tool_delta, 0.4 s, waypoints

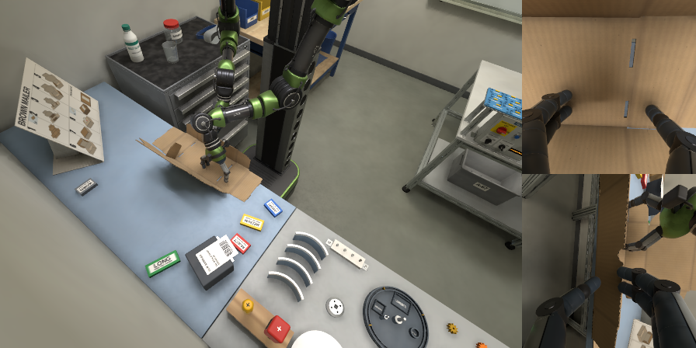R -157 796 776, -25 54 -80, -16 -84 -52, 22, tips 0 -20 146, 12 19 147, -12 19 147. L -137 841 585, -8 99 -7, 79 2 -61, 100, tips 0 59 145, 12 -58 147, -12 -58 147. Base. Camera 1711, 5 82 57, 100 -7 0

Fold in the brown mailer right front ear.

R421464478525507494490t500505499i500497500m500496500 L504501510500500500485t500491502i500511501m500500500 B500500500
